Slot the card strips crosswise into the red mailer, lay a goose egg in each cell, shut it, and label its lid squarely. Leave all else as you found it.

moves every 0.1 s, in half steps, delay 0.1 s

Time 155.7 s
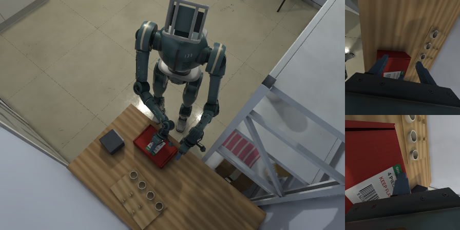C567 R494896349451567444455426450000e478858441 L540874340472591468440458433075e588865411

R500520500
hold
hold
R500506500
R502494501
R509492510
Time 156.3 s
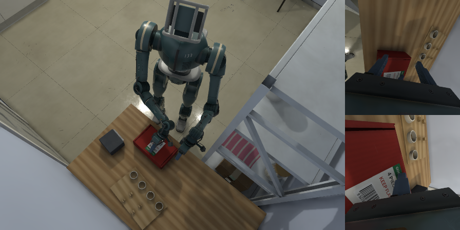C567 R494896349451568445455426449000e478859441 L540874339472591468440458433075e588865411

R517494518
R512508515
R505516505
R500516500
R500510500 L500502500
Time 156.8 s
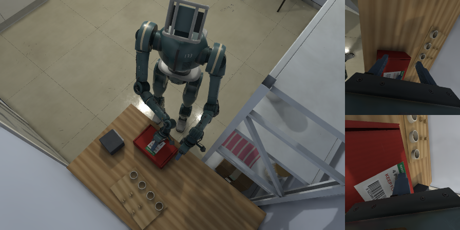C567 R497896352451568445455426449000e478860442 L540874339472591468440458433075e588865411

R500502500e495494495
R502494501
R512492514
R521496526
R516508521
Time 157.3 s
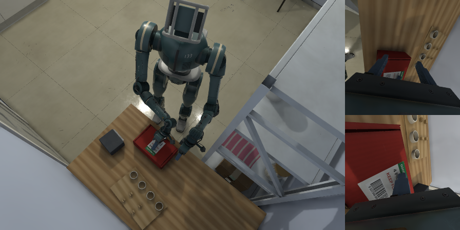C567 R498895353452568445455427449000e478859442 L540874339472591469440458432075e588865411

R506516507
R500514500
R500508500
R500500500
R502492501
